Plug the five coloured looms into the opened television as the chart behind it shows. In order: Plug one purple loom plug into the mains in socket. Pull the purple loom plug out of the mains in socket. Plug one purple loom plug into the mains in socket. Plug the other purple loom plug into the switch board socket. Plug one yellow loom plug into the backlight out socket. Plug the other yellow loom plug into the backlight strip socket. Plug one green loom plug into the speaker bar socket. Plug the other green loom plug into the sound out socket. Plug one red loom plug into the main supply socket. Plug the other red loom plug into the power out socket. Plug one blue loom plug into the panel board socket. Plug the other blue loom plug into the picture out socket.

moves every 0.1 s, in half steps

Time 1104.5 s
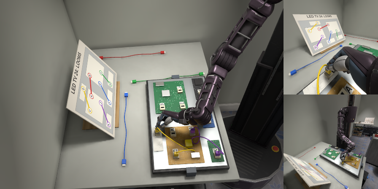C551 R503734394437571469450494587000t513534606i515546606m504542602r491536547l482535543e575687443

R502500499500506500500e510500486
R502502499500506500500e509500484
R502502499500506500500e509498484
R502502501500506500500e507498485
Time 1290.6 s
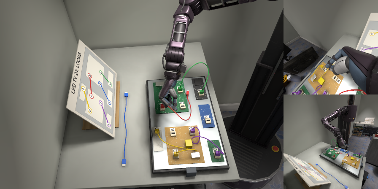C551 R518699392544568441411526463000t508541601i517537603m505537558r492534551l482534546e543645488

Ri501503501
hold
hold
R508504507505500504500t502498501
R513510519509502505500t502493502i500506503m500500501r500500501l500500501
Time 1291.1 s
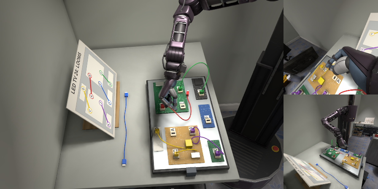C551 R519699393543569442410526464000t508541601i518538604m505537558r492534551l482534546e543645488

R523520534517502512500t502485502i499514504m500500503r500499502l500499502
R533528550524502518500t501482502i498518503m500500504r500498503l500499503
R545540566531502522500t501486501m500500504r500499503
R550546576537504524500t501493500i498507499m500500502
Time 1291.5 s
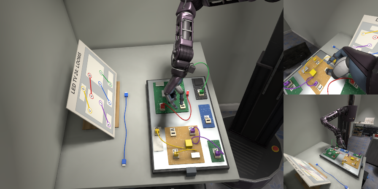C551 R524706403534582454407521469008t510524603i517554607m505537562r492533554l482533549e544642493

R552548578538504526500t501498500i498502499l500500501
R552550576538502526500r500501501
R552552576538502526500t501500501
R550552576538504526500i498500500
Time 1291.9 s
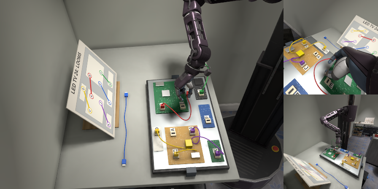C551 R534716420516596477404510476012t511522603i515556606m505537562r492534555l482533550e547643498

R546552568535504523500t501501501
R539554558530502519500
R530554540523502513500t501501500i499499499
R520548525514500508500t501501500
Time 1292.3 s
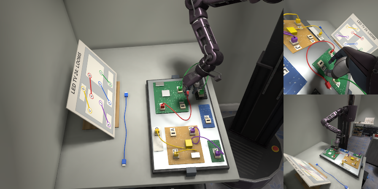C551 R541728433502600497402501479011t512523604i513556606m505537562r492534556l482533550e552652499

R509536511507500504500
R503524503
R501510498
hold
